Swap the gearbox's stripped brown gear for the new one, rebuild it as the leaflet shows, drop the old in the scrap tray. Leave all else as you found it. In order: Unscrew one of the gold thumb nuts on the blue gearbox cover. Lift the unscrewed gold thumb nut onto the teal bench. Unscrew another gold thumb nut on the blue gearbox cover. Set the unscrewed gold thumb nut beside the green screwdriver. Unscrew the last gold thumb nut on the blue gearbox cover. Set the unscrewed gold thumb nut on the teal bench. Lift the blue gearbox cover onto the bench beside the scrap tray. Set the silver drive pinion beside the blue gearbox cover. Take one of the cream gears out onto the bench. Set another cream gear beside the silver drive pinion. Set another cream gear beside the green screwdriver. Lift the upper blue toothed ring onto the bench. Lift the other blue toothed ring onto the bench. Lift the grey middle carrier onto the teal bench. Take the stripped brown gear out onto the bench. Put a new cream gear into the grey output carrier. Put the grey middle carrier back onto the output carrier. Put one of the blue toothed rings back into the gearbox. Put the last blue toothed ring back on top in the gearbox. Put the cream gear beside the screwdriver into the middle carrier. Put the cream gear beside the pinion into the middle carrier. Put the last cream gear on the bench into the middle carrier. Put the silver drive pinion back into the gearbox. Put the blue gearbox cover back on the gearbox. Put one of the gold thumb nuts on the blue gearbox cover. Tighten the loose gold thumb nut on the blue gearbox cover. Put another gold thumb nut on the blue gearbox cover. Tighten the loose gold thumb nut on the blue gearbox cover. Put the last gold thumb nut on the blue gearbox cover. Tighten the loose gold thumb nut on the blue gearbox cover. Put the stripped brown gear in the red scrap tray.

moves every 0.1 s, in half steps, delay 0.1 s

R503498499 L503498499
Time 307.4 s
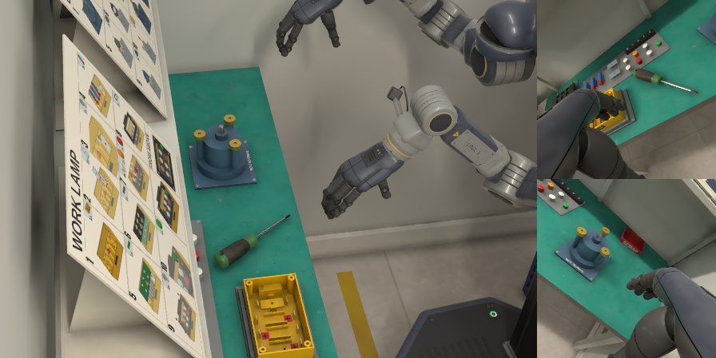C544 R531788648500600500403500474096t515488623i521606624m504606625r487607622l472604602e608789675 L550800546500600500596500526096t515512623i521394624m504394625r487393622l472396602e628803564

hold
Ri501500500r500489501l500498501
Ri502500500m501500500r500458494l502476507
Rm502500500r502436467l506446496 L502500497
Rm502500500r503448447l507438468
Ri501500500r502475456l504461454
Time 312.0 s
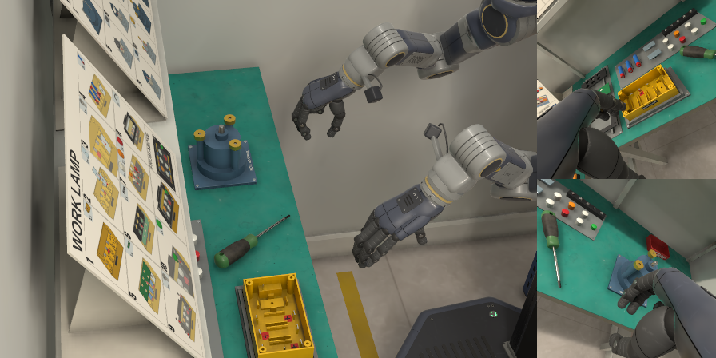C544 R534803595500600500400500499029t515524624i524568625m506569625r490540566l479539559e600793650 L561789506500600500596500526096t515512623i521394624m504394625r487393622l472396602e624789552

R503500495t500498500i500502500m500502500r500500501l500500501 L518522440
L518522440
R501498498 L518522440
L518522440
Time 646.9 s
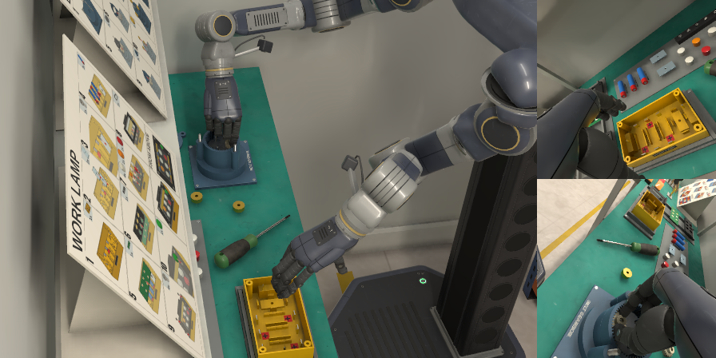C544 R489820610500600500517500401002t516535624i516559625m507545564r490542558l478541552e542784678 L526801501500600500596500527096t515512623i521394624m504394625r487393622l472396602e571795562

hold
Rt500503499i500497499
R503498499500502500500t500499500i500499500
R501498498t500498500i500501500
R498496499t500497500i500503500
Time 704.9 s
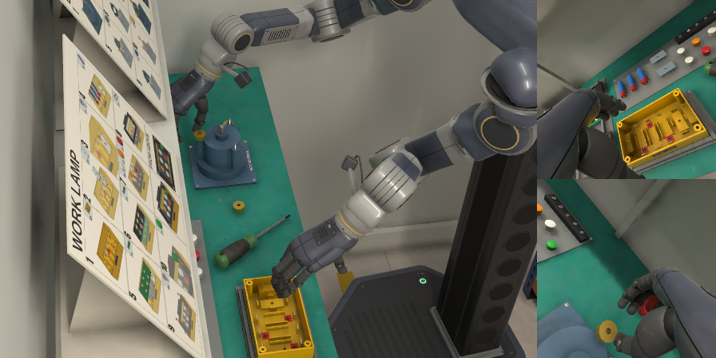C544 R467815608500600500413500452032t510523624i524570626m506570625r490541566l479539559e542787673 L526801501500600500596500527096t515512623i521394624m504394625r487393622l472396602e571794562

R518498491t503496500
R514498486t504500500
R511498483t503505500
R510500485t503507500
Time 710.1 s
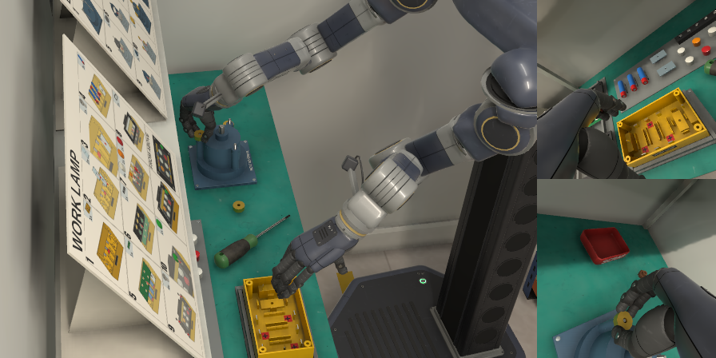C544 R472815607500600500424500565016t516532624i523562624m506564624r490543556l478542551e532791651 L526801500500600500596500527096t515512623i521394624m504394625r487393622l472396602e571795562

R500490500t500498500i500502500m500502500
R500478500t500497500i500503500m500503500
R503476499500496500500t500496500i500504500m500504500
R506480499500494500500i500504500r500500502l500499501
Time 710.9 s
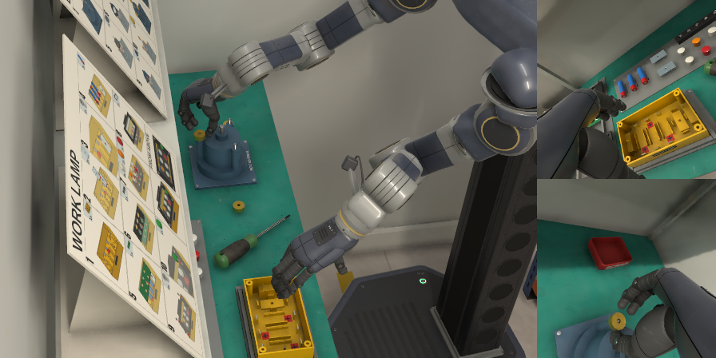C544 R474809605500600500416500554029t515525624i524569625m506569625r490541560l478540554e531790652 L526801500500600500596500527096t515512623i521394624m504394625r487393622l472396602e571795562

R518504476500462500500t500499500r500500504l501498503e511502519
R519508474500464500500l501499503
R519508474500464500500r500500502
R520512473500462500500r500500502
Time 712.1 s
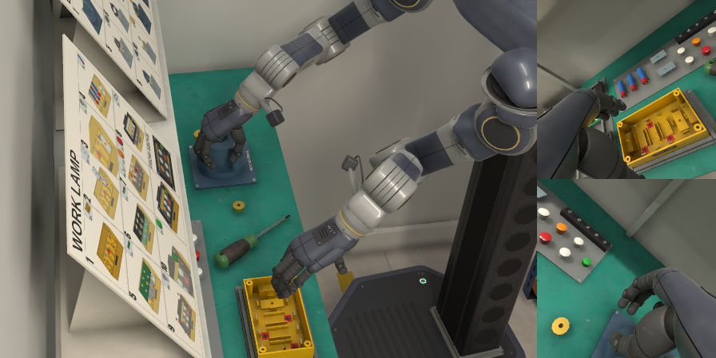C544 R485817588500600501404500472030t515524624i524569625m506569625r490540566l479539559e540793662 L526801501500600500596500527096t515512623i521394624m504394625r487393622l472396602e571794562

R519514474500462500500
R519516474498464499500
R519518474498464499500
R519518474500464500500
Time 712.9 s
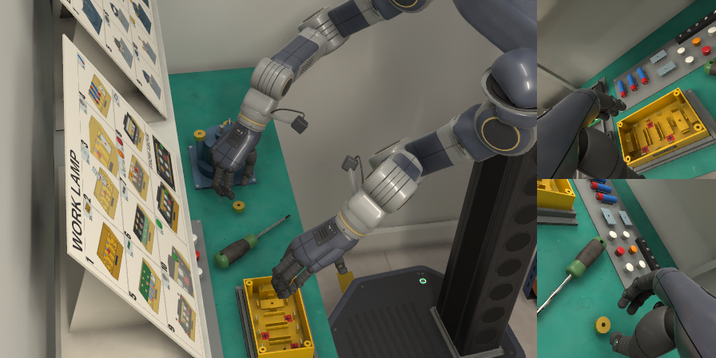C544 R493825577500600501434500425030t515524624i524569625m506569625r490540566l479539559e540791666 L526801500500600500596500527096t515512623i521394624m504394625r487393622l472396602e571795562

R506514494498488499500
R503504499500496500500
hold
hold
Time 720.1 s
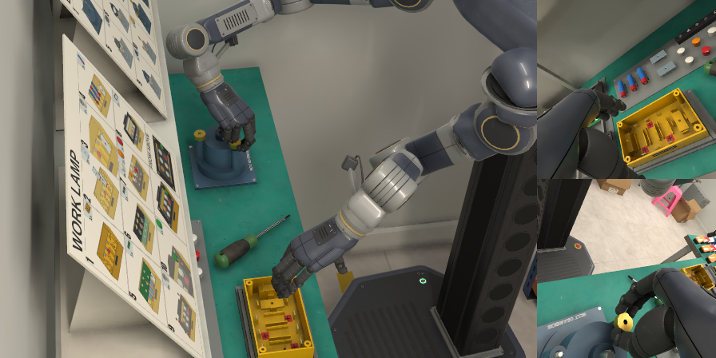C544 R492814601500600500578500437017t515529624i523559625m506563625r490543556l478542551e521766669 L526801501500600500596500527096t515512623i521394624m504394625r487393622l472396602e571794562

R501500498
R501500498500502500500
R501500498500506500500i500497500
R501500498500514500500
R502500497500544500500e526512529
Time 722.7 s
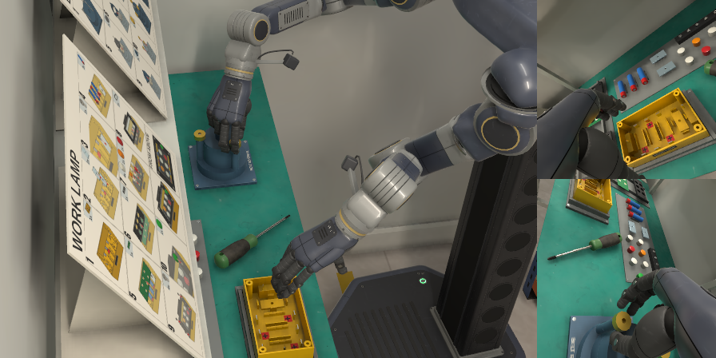C544 R492814600500600500468500405030t516524624i524570626m506568625r490542559l478541554e544777686 L526801501500600500596500527096t515512623i521394624m504394625r487393622l472396602e571795562

R501500498i500499500r500500502l500500503
R491500496i500499500r500500502l500500502
R481498492
R492498490r500500502
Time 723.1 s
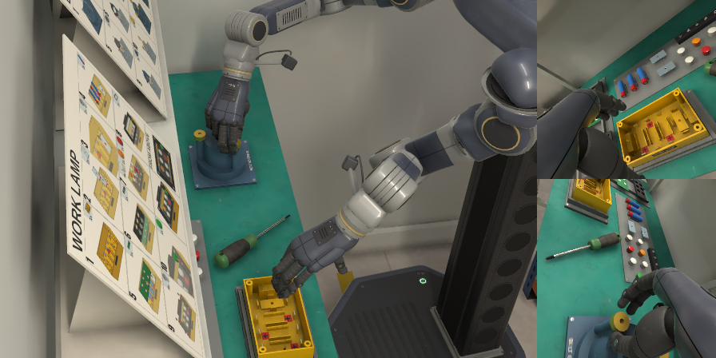C544 R490814600500600500468500405030t515524624i524570625m507569626r490541563l478540558e544777685 L526801501500600500596500527096t515512623i521394624m504394625r487393622l472396602e571795562

R510498485r500500502l500500501e492496497
R520498484
R520498484500500500500t502503500
R518498483t503505500r500499501l501499501
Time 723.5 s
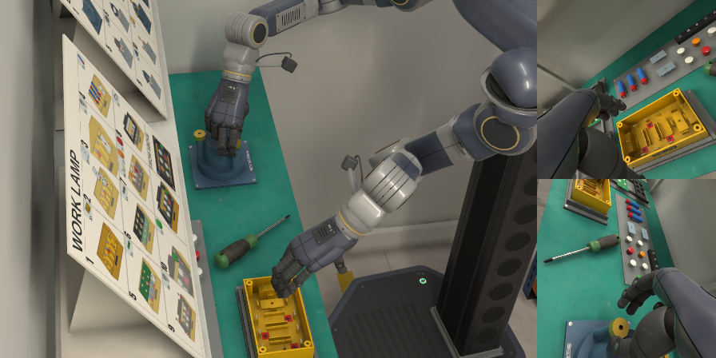C544 R491814598500600500468500405035t512520625i524570625m507569626r490541565l478540559e542776684 L526801501500600500596500527096t515512623i521394624m504394625r487393622l472396602e571795562

R514500478t503507500
R507500478t503509499r500499501
R500498478t502510499
R491498482t501511499
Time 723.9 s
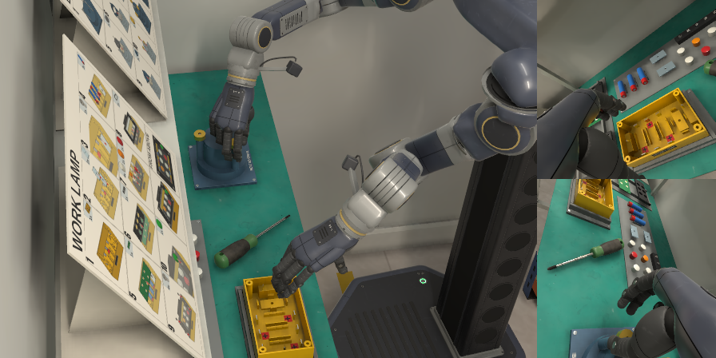C544 R493814595500600500468500405035t516519625i524570625m507569626r490540566l479539560e541777683 L526801501500600500596500527096t515512623i521394624m504394625r487393622l472396602e571795562

R484498487t499510499
R482498495t497507498
R480500501t495503499
R481500507t494499499
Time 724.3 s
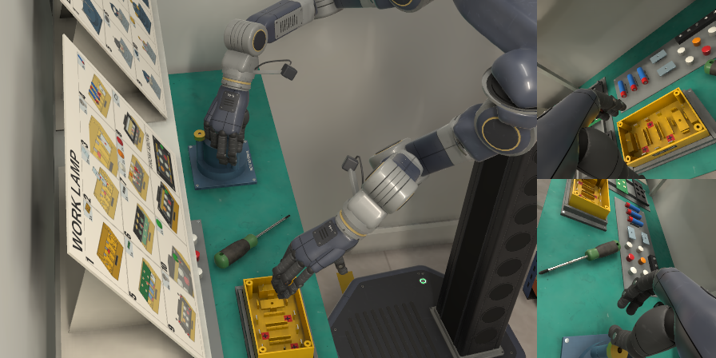C544 R490814592500600500468500405023t520531623i524570625m507569626r490540566l479539560e538777681 L526801500500600500596500527096t515512623i521394624m504394625r487393622l472396602e571795562

R485500512t493496500
R487500516t493494501
R491500521t494491502
R498502521t496489502
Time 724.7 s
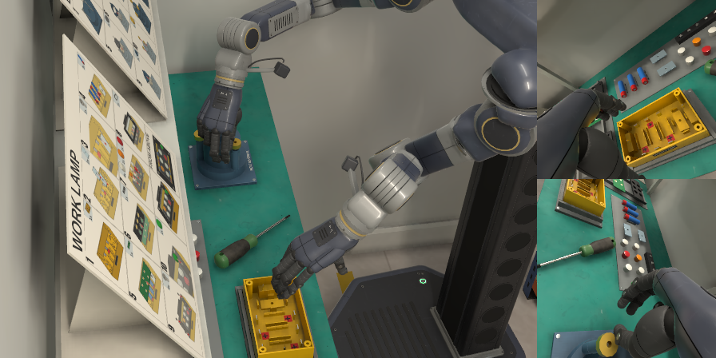C544 R487814593500600500468500405021t514533622i524570625m507569626r490540566l479539560e537776681 L526801500500600500596500527096t515512623i521394624m504394625r487393622l472396602e571795562

R506502521t498488502
R513500516t501488502
R518500512t503490501e514498512
R521500504t504495501
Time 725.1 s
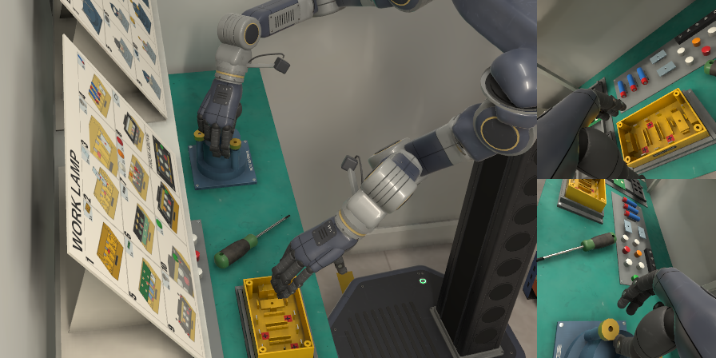C544 R488814597500600500468500405033t510522624i524570625m507569626r490540566l479539560e540776683 L526801501500600500596500527096t515512623i521394624m504394625r487393622l472396602e571795562

R523498498t505498500
R519498493t504501500
R517500489t503503500
R514500486t502505500
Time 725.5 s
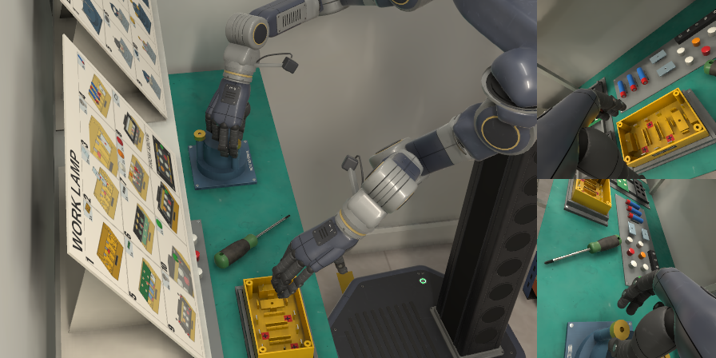C544 R492814597500600500468500405037t515517625i524570625m507569626r490540566l479539560e542777684 L526801501500600500596500527096t515512623i521394624m504394625r487393622l472396602e571794562

R511498483t501506500
R504498483t501507499
R498498482t500508499
R491498484t499507499
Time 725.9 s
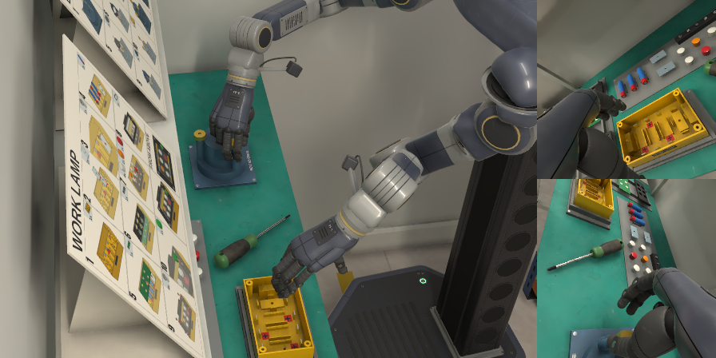C544 R493814594500600500468500405033t518521625i524570625m507569626r490540566l479539560e541777683 L526801501500600500596500527096t515512623i521394624m504394625r487393622l472396602e571794562

R486498488t497507499
R482500495
R479500503t494505499
R478500507t492502499
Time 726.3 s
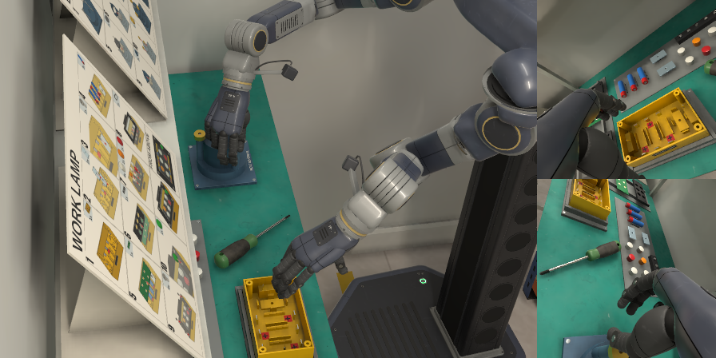C544 R491814592500600500468500405026t521529624i524570625m507569626r490540566l479539560e538777681 L527801500500600500596500527096t515512623i521394624m504394625r487393622l472396602e571794562

R479500513t491498500
R486500517t492495501
R493502522t494492501
R500502522t496490502
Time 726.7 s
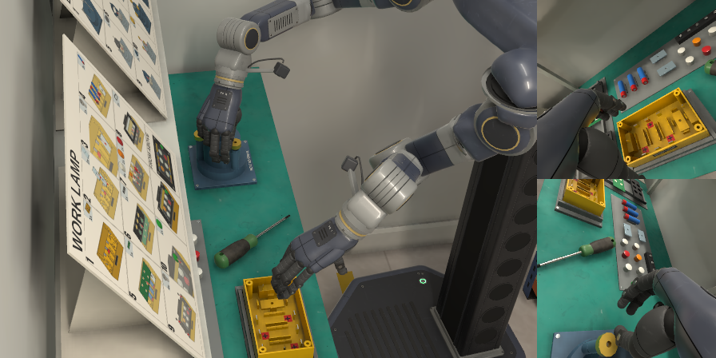C544 R487814593500600500468500405022t513533623i524570625m507569626r490540566l479539560e537776681 L526801500500600500596500527096t515512623i521394624m504394625r487393622l472396602e571794562

R506500521t499489502
R513500516t501489502e511496512
R518500509t504493501
R519500503t504496500
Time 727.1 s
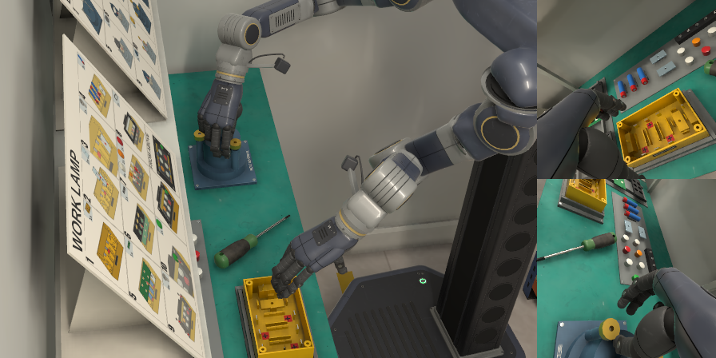C544 R487814597500600500468500405031t510523624i524570625m507569626r490540566l479539560e540776683 L526801501500600500596500527096t515512623i521394624m504394625r487393622l472396602e571794562

R520498499t505499500
R521498494t504501500
R518498491t504503500
R514500486t503505500
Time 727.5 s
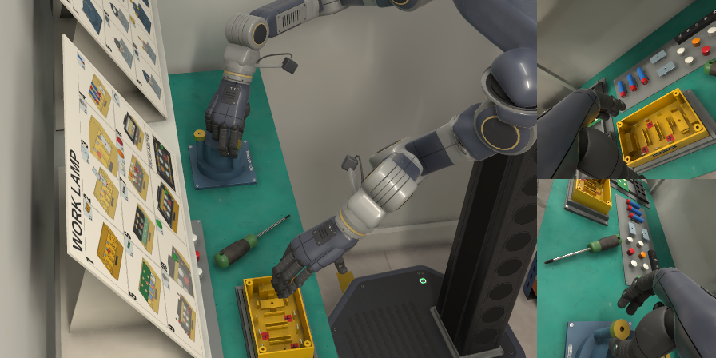C544 R492814597500600500468500405036t514518625i524570625m507569626r490540566l479539560e542777684 L526801501500600500596500527096t515512623i521394624m504394625r487393622l472396602e571794562

R511500483t502506500
R505498482t502507499
R498498482t500507499
R491498484t499506499
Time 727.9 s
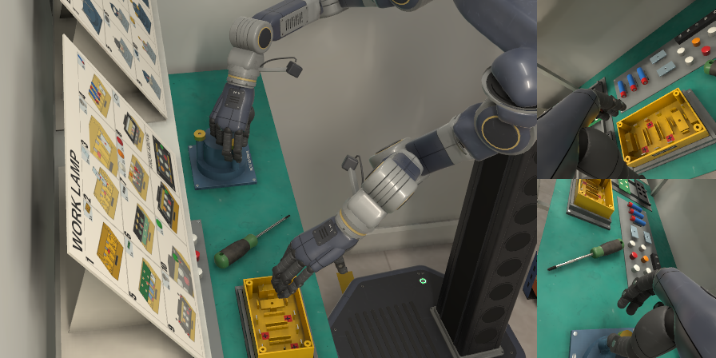C544 R493814594500600500468500405033t518521625i524570625m507569626r490540566l479539560e541778683 L526801501500600500596500527096t515512623i521394624m504394625r487393622l472396602e571794562

R486498488t497507499
R482498495
R478500500t495505499
R478500507t492502500
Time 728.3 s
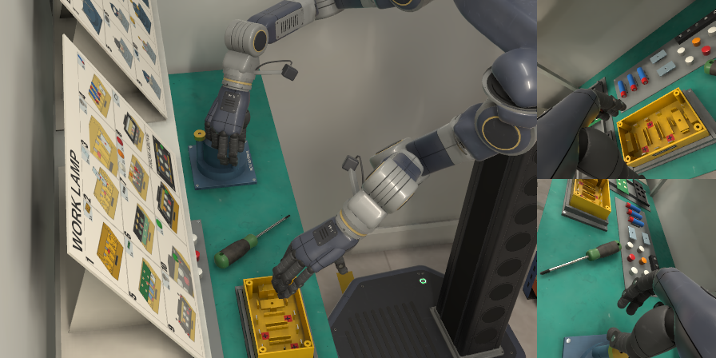C544 R491814592500600500468500405027t521527624i524570625m507569626r490540566l479539560e538777681 L526801500500600500596500527096t515512623i521394624m504394625r487393622l472396602e571794562

R481500514t492498500
R485500519t492495501
R491502521t493492501
R497502522t495490501
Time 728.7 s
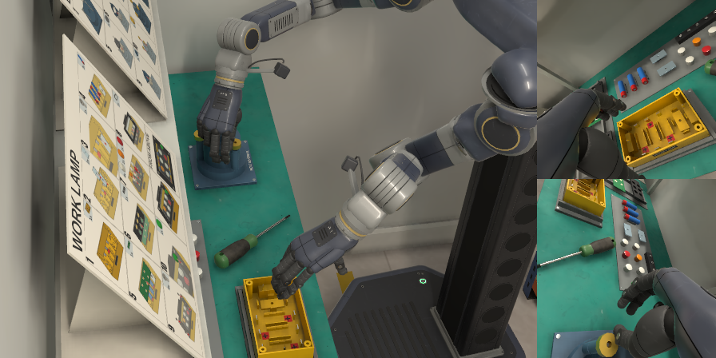C544 R487814593500600500468500405021t515533623i524570625m507569626r490540566l479539560e537777680 L526801500500600500596500527096t515512623i521394624m504394625r487393622l472396602e571794562

R506500521t498488502
R513500516t501488502e513498513
R518500512t503492501
R521500504t504496501
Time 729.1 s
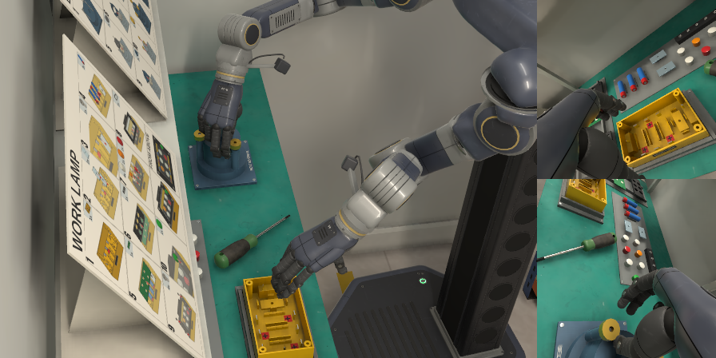C544 R488814597500600500468500405033t509522624i524570625m507569626r490540566l479539560e540776683 L526801501500600500596500527096t515512623i521394624m504394625r487393622l472396602e571795562

R520498499t504499500
R519498493t504504500
R517498492t504506500
R508500506t503507499
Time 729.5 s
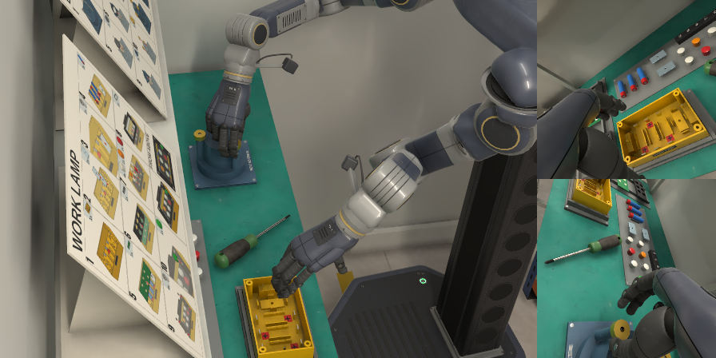C544 R492814597500600500468500405036t514518625i524570625m507569626r490540566l479539560e542777684 L526801501500600500596500527096t515512623i521394624m504394625r487393622l472396602e571794562

R499500519t502507499
R497498515t501506499
Rt500501500
R502498501t499499500
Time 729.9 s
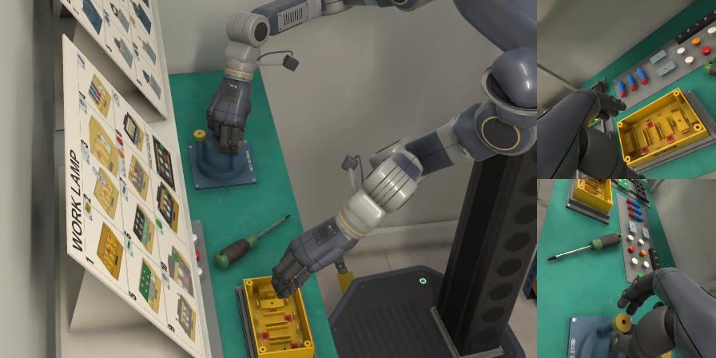C544 R492814600500600500468500405028t516526624i524570625m507569626r490540566l479539560e544777685 L526801501500600500596500527096t515512623i521394624m504394625r487393622l472396602e571794562

hold
hold
R492500497
R483498493
R492498490
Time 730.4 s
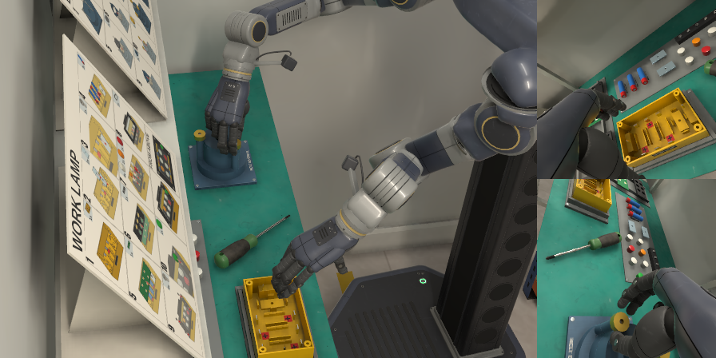C544 R490815600500600500468500405030t515524624i524570625m507569626r490540566l479539560e544777685 L526801501500600500596500527096t515512623i521394624m504394625r487393622l472396602e571794562

R510498485
R520500484
R520500484
R518498483t504505500
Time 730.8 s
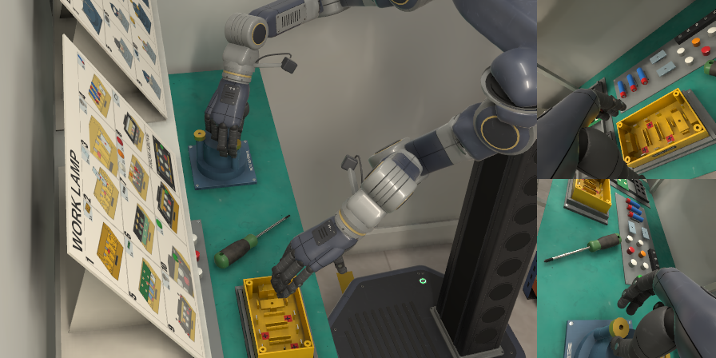C544 R491815598500600500468500405034t512520624i524570625m507569626r490540566l479539560e542777684 L526801501500600500596500527096t515512623i521394624m504394625r487393622l472396602e571794562

R513498480t504507500e491498496
R508500477t504509500e487496494
R500500478t503510499
R491498482t501510499
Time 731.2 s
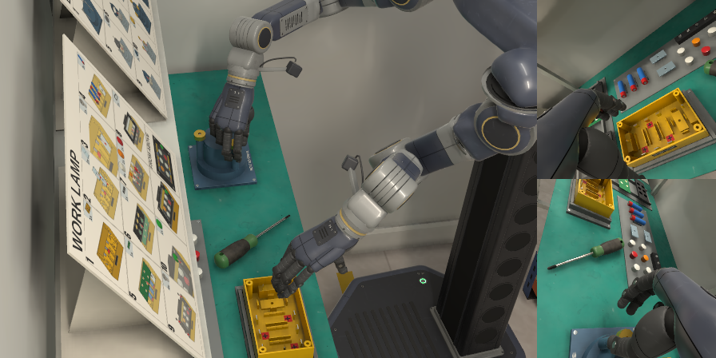C544 R493815594500600500468500405034t517521625i524570625m507569626r490540566l479539560e541777683 L526801501500600500596500527096t515512623i521394624m504394625r487393622l472396602e571795562

R484498487t498509498
R483498493
R480500501t495504499
R481500507t494500500
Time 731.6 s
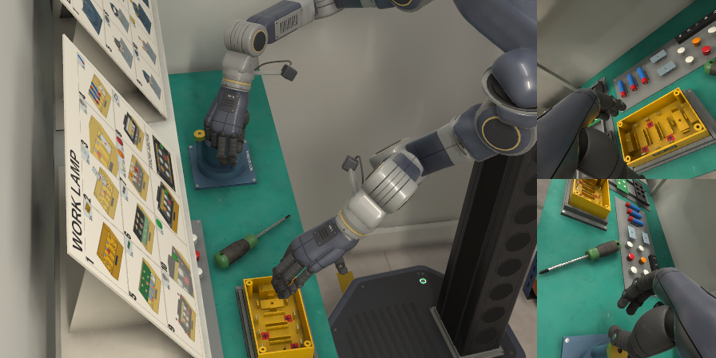C544 R491814592500600500468500405024t520530624i524570625m507569626r490540566l479539560e538777681 L526801500500600500596500527096t515512623i521394624m504394625r487393622l472396602e571794562

R483500511t493497500
R487500516t493494501
R492500519t494491501
R500500522t495489502
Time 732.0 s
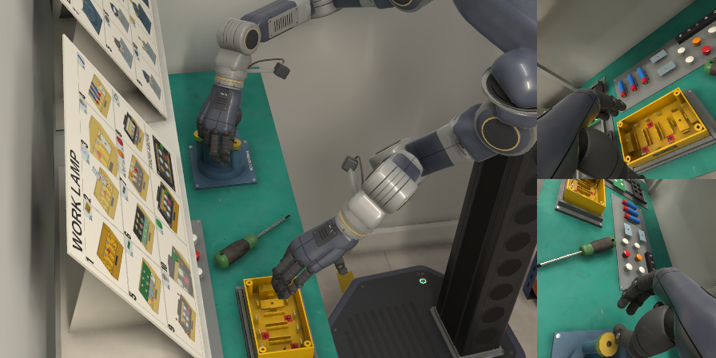C544 R487814593500600500468500405020t516534623i524570625m507569626r490540566l479539560e537776681 L526801500500600500596500527096t515512623i521394624m504394625r487393622l472396602e571794562

R506502521t497488502
R513502516t500488502
R519500511t503490501
R521498504t504495501
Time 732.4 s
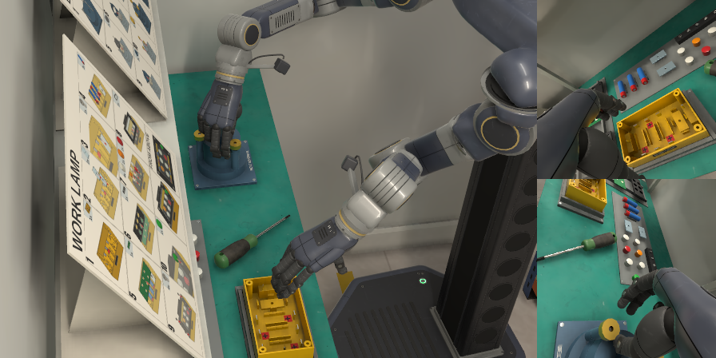C544 R487815597500600500468500405031t510523624i524570625m507569626r490540566l479539560e540777683 L526801501500600500596500527096t515512623i521394624m504394625r487393622l472396602e571795562

R520500499t505498501
R519500493t504501500
R518498491t503503500
R514498486t503505499
